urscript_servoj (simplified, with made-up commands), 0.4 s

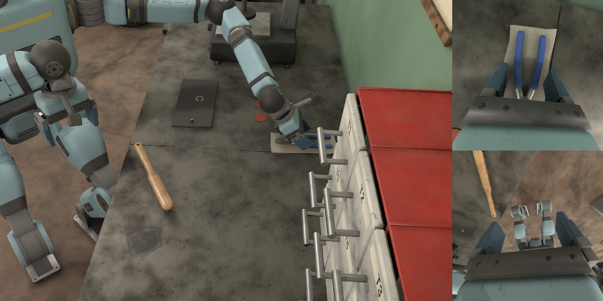R joints 104 20 -84 94 -76 99 -104, 556 -32 291, 0 0 -100, 0 -100 0, 94. L joints 81 58 -96 79 47 -65 -98, 731 585 29, 45 46 -77, 72 -69 0, 66. Torso joints 229. Camera 1359 -278 951, -55 48 -69, 65 76 1
right: servoj([1.8177, 0.3465, -1.4746, 1.6353, -1.3244, 1.7316, -1.8207])
right: rq_move(0)
left: servoj([1.4189, 1.0130, -1.6703, 1.3857, 0.8192, -1.1417, -1.7069])
left: rq_move(77)
set_torso([0.229])

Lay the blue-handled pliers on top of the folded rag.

right: servoj([1.8193, 0.3455, -1.4737, 1.6333, -1.3230, 1.7335, -1.8211])
left: servoj([1.4979, 1.0321, -1.6756, 1.4166, 0.8642, -1.1977, -1.7498])
set_torso([0.228])
